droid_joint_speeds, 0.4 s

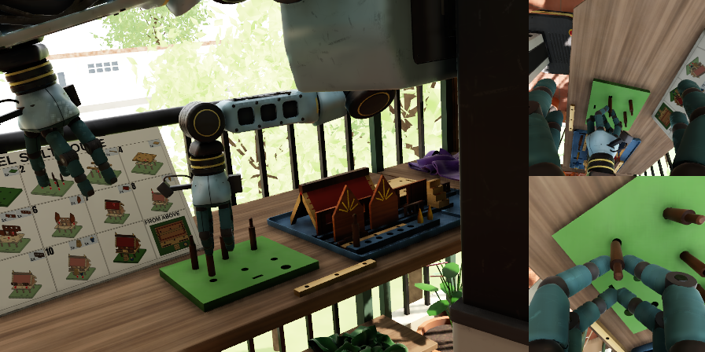R joints 47 3 -75 77 46 -90 110, 405 54 82, -1 -1 -100, 76 -65 0, 7, tips 19 -11 130, 19 12 131, -19 6 128, -19 -5 128. L joints 47 71 -47 115 88 -88 -137, 423 278 258, 2 -21 -98, 100 7 0, 112, tips 19 66 131, 19 -66 131, -19 -66 131, -19 66 131. Torso joints 799. Base. Camera -298 556 398, 73 -65 -23, -68 -73 -11

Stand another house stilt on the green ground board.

[0.00, 0.00, 0.00, 0.00, 0.00, 0.00, 0.00, 1.00, 0.000, -0.015, 0.008, 0.000, 0.025, 0.015, 0.000, 0.021, 0.011, 0.000, -0.021, 0.011, 0.00, 0.00, 0.00, 0.00, 0.00, 0.00, 0.00, 0.01, 0.000, 0.000, 0.000, 0.000, 0.000, 0.000, 0.000, 0.000, 0.000, 0.000, 0.000, 0.000, 0.000, 0.000, 0.000, 0.000]
